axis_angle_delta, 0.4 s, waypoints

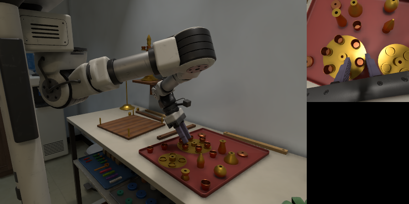R 668 -87 59, 22 -46 -86, -90 -43 -1, 37. Base. Camera 81 -573 387, 63 75 -22, 77 -64 -1

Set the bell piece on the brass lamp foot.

position: 2.5 -7.3 2.6; rotation: -0.36 -0.23 0.90 13.8; gripper: 5.8
base: 0.0 0.0 0.0
